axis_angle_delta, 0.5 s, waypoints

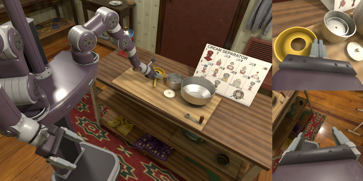R 268 -252 309, 64 24 -73, 35 -94 0, 94. L 357 613 47, 64 50 -58, 61 -79 0, 5. Base. Camera 591 -501 933, -26 69 -68, 93 36 1

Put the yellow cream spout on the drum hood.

right position: 0.0 0.0 0.0; rotation: -0.81 -0.53 -0.26 0.2
left position: -2.8 4.5 7.8; rotation: 0.05 -0.33 0.94 0.5; gripper: 0.0
base: 0.0 0.0 0.0
